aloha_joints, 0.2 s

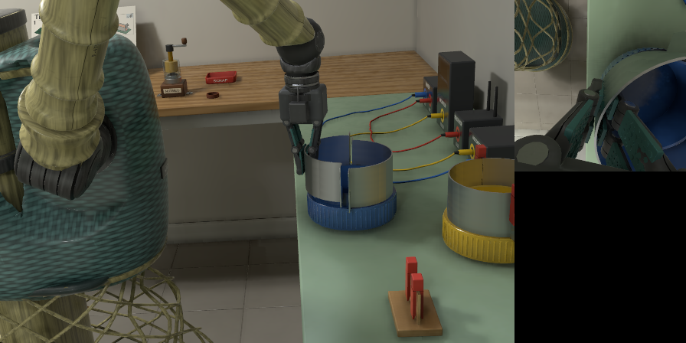R joints 155 32 39 132 -50 -57 -15, 506 -118 103, 1 0 -100, 98 -21 1, 6. Torso joints 449. Camera 516 -1275 537, -9 93 -36, 100 6 -8
[2.701, 0.550, 0.674, 2.308, -0.870, -0.990, -0.253, 0.05, 0.449]

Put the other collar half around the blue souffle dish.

[2.684, 0.548, 0.667, 2.303, -0.897, -0.975, -0.246, 0.00, 0.449]
